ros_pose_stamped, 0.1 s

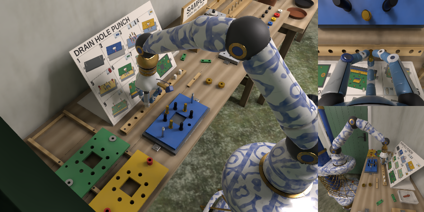R 579 14 28, 0 0 -100, 50 87 0, 9, tips 0 -12 147, 10 6 147, -11 6 147. Base. Camera 166 562 768, 37 -56 -75, -82 -57 2
pose: {position: {x: 0.5790, y: 0.0141, z: 0.0276}, orientation: {x: 0.257, y: 0.966, z: 0.000, w: 0.002}}
gripper: {position: 0.0088}
thumb: {thumb_x: 0.0000, thumb_y: -0.0122, thumb_z: 0.1468}
index: {index_x: 0.0103, index_y: 0.0061, index_z: 0.1475}
middle: {middle_x: -0.0115, middle_y: 0.0062, middle_z: 0.1472}
base: {forward: 0.0000, left: 0.0000, turn_left: 0.000}

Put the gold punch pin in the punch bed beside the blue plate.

pose: {position: {x: 0.5791, y: 0.0141, z: 0.0275}, orientation: {x: 0.257, y: 0.966, z: 0.000, w: 0.002}}
gripper: {position: 0.0000}
thumb: {thumb_x: 0.0000, thumb_y: -0.0039, thumb_z: 0.1427}
index: {index_x: -0.0009, index_y: -0.0006, index_z: 0.1404}
middle: {middle_x: -0.0002, middle_y: 0.0006, middle_z: 0.1405}
